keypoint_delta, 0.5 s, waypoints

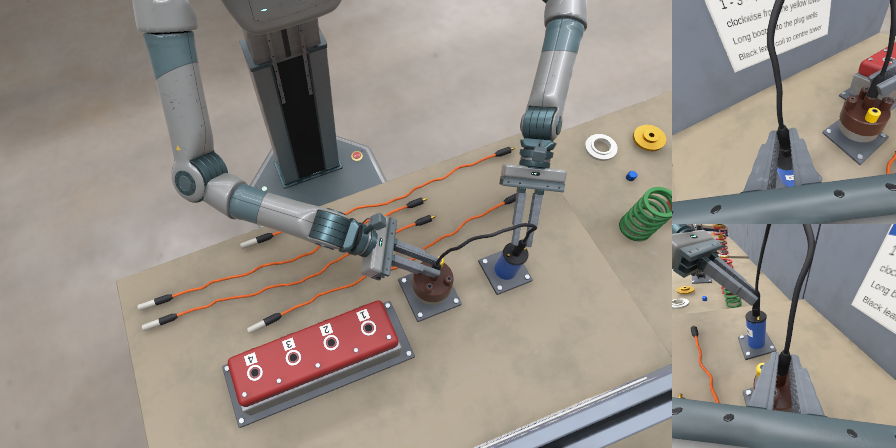R 145 1087 424, 85 51 -14, -17 0 -99, 17. L 348 1089 483, -14 57 -81, -99 -1 17, 17. Base. Camera 1260, -6 90 44, 100 7 0

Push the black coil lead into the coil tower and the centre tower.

R498499501503499512498498483 L500500500485499503515499498 B500500500
